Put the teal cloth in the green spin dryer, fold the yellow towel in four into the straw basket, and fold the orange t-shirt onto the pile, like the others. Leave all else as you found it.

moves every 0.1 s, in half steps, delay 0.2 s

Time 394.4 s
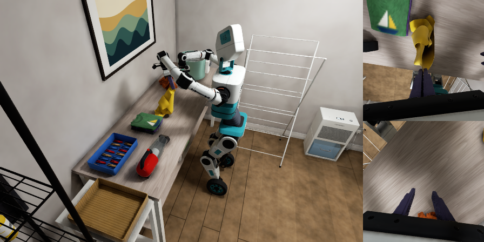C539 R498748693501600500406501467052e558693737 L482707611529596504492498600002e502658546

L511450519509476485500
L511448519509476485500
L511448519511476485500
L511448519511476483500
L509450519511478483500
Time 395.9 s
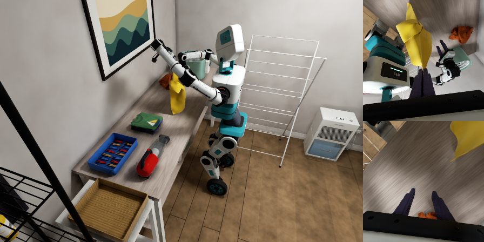C539 R498747693501600500405500467052e558693737 L490665627547569555429492570002e507653544

L505446518511476485500
L505450518511478485500
L505454516509480485500
L503466512507484488500
L501478508504490494500
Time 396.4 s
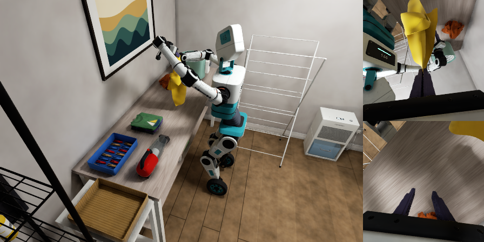C539 R498748693501600500406501467052e558693737 L492651632543557570415498553002e510652540

L500490504
L500496502502498498500
L500500500
hold
hold
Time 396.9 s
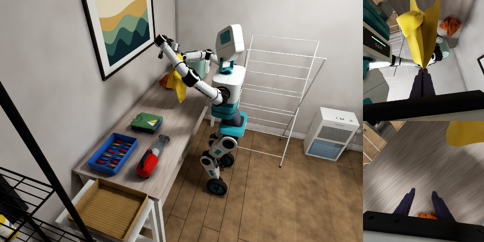C539 R498748693501600500405501467052e558693737 L492646633540553575412500547002e511652539

hold
hold
hold
hold
hold
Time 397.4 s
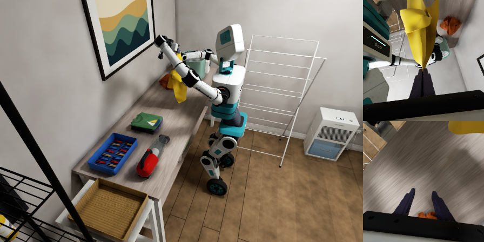C539 R498748693501600500405501467052e558693737 L492647633540553575412500547002e511652539

hold
hold
hold
hold
hold
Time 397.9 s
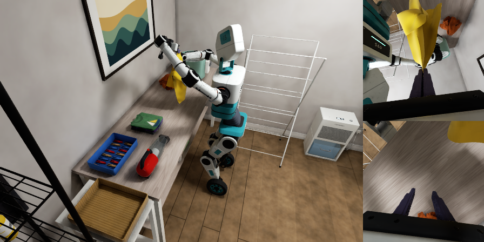C539 R498748693501600500405501467052e558693737 L492647633540553575412500547002e511652539

hold
hold
hold
hold
hold
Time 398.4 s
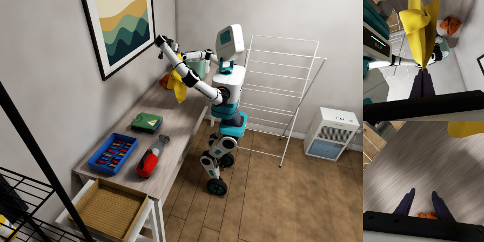C539 R498748693501600500406501467052e558693737 L492647633540553575412500547002e511652539

hold
hold
hold
hold
hold
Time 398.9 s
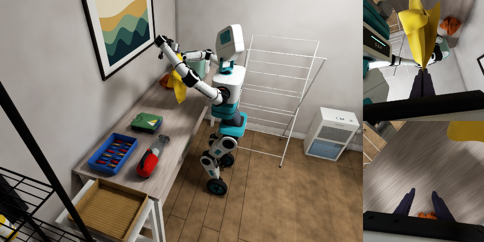C539 R498748693501600500406501467052e558693737 L492647633540553575412500547002e511652539

hold
hold
hold
hold
hold
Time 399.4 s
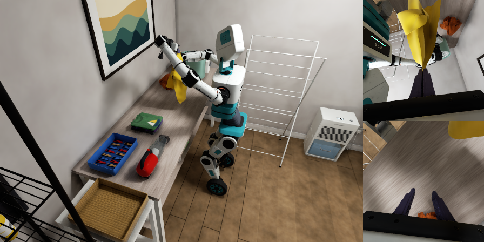C539 R498748693501600500406501467052e558693737 L492647633540553575412500547002e511652539

hold
hold
hold
hold
hold
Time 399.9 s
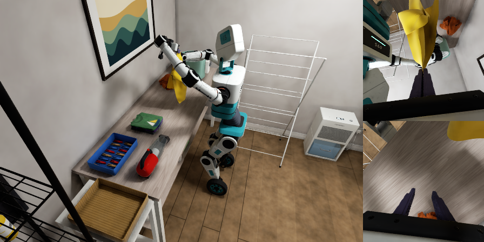C539 R498748693501600500406501467052e558693737 L492647633540553575412500547002e511652539

hold
hold
hold
hold
hold
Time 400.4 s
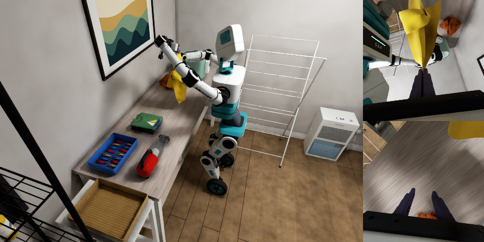C539 R498748693501600500406501467052e558693737 L492647633540553575412500547002e511652539

hold
hold
hold
hold
hold
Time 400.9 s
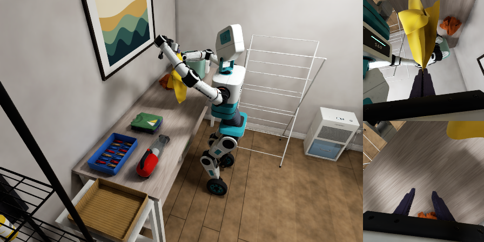C539 R498748693501600500406501467052e558693737 L492647633540553575412500547002e511652539

hold
hold
hold
L495456480
L491416459
L497466482
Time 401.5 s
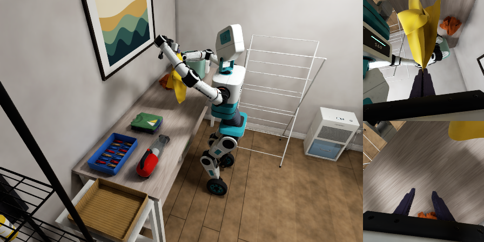C539 R498748693501600500406501467052e558693737 L492646633540553575412501547002e511651540

L506554523
L507604541500500500500e496530448
L507612543e495530456
L511604543e490528469
L503536514e497510490
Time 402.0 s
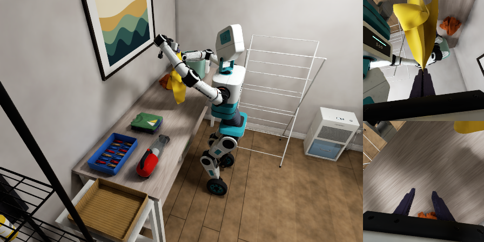C539 R498748693501600500406501467052e558693737 L492652634540553575412500547002e510654536

L494448477e507484513
L493398457e512468531
L493390455e511466545
L491396459e508466561
L497464488
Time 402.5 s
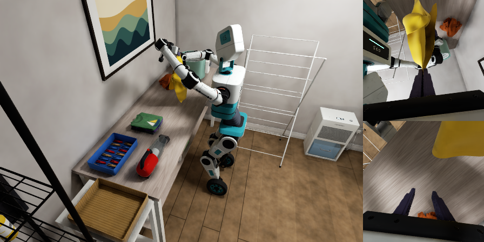C539 R498747693500600500406500467052e558693737 L492646632540553575412500547002e511650540

L506554523
L507604541
L507612543
L509604543
L503520512
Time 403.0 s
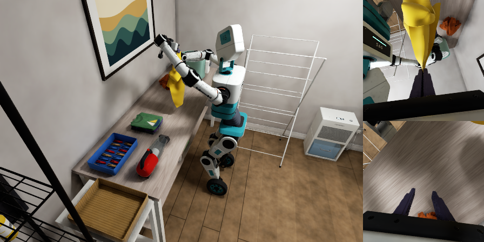C539 R498748693501600500406501467052e558693737 L492651634540553575412500547002e510654536

L494416472e514468529
L496404466
L501458486
hold
hold
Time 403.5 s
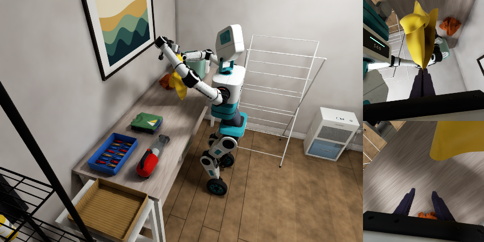C539 R499748693500600500405500467052e558693737 L493646633540553575412500547002e511651539

hold
hold
hold
hold
hold
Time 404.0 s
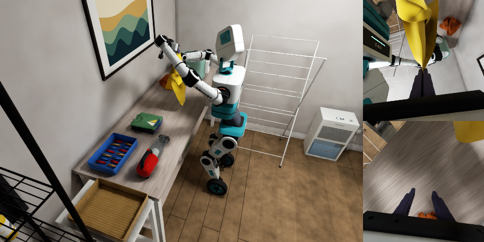C539 R498748693501600500405501467052e558693737 L492647633540553575412500547002e511651539

hold
hold
hold
hold
hold
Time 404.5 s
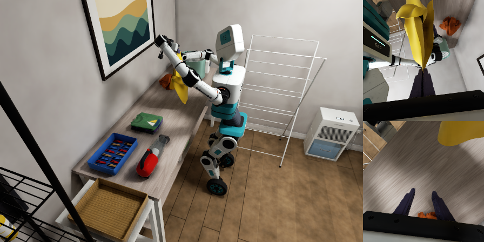C539 R498748693501600500406501467052e558693737 L492647633540553575412500547002e511651539

hold
hold
hold
hold
hold
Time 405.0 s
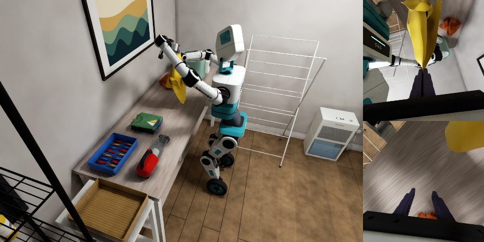C539 R498748693501600500406501467052e558693737 L492647633540553575412500547002e511651539

hold
hold
hold
hold
hold
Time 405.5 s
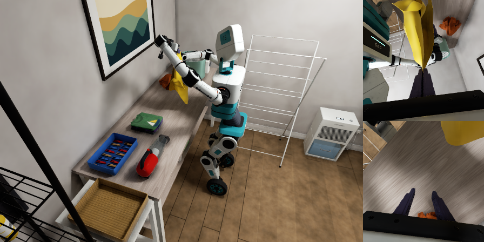C539 R498748693501600500406501467052e558693737 L492647633540553575412500547002e511651539

hold
hold
hold
hold
hold
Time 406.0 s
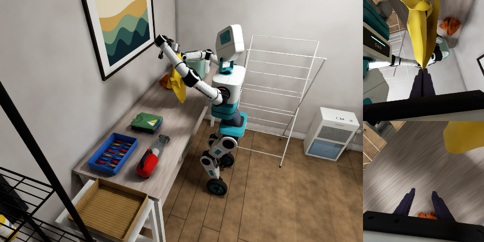C539 R498748693501600500405501467052e558693737 L492647633540553575412500547002e511651539

hold
hold
hold
hold
hold
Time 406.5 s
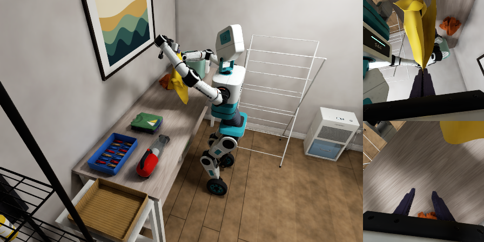C539 R498748693501600500406501467052e558693737 L492647633540553575412500547002e511651539

hold
hold
hold
hold
hold
